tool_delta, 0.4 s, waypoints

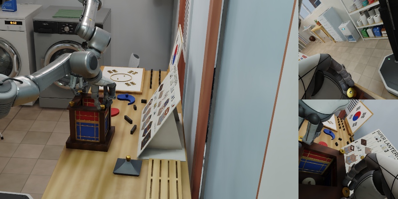R -153 647 1359, 0 100 0, 57 0 82, 24, tips 15 31 134, 25 71 135, 7 71 135, -11 44 71. L -259 647 1490, 0 100 0, 57 0 82, 24, tips 15 -30 134, 26 -71 135, 7 -70 136, -11 -44 71. Base. Camera 842, 2 41 91, 100 -4 0

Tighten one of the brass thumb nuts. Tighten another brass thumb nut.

R501500501500500500489t501505500i500493500m500494500r500500500 L502501500500500500486t501493501i500507501m500508500r500500499 B500500500
